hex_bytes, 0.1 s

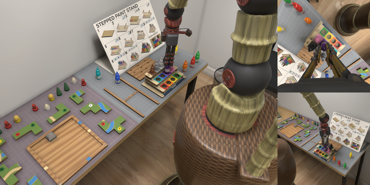R 151 794 986, 0 100 0, 4 0 -100, 17. Base. Camera 1722, 0 72 69, 100 0 0

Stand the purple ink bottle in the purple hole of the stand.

7FA7F2824800800800E59800800800
